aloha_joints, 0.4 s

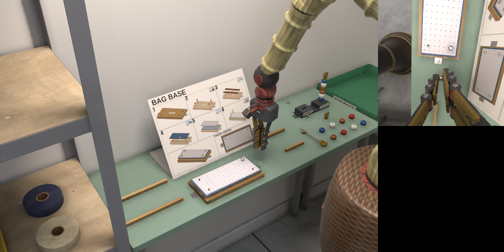R joints 16 12 44 99 -1 25 92, 483 -134 89, 0 -1 -100, 95 -30 0, 10. Torso joints 338. Base. Camera 42 965 975, 47 -68 -57, -84 -54 -4
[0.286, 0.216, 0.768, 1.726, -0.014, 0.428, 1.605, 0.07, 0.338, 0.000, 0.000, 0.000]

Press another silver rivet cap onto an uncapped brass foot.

[0.129, 0.189, 0.794, 1.774, 0.009, 0.382, 1.742, 0.00, 0.338, 0.000, 0.000, 0.000]
